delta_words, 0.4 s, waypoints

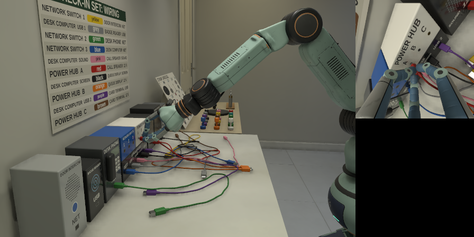R -111 275 946, -78 60 17, 58 80 -13, 4, tips 0 -4 144, 12 5 147, -11 5 147. Base. Camera 381, 0 22 98, 100 1 0

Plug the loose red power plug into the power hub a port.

R left 7 down 1 away 1 tipaway 0 close 4t500508495i482491490m518490489 B500500500
